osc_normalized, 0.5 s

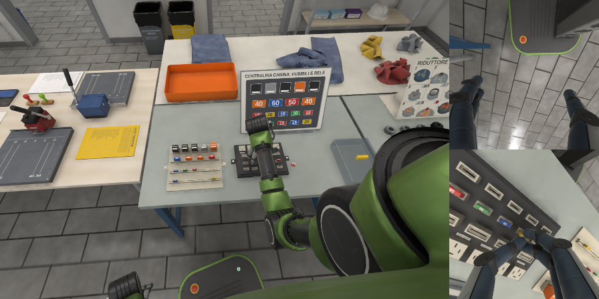R 503 -321 860, -12 19 -97, -43 87 23, 0, tips 0 -6 144, 12 7 147, -12 1 144. L 129 253 720, 4 2 -100, -99 11 -4, 126, tips 0 75 145, 12 -74 147, -12 -74 147. Base. Head -21 56. Camera 98 -25 1655, 52 -20 -83, -35 -94 0

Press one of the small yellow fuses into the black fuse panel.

[0.002, 0.004, 0.000, 0.000, 0.000, 0.000, 1.00, 0.000, 0.000, 0.000, 0.000, 0.000, 0.000, 0.000, 0.000, 0.000, 0.000, 0.000, 0.000, 0.000, 0.000, 0.000, -1.00, 0.000, 0.000, 0.000, 0.000, 0.000, 0.000, 0.000, 0.000, 0.000, 0.000, 0.000, 0.000, 0.000, 0.000]
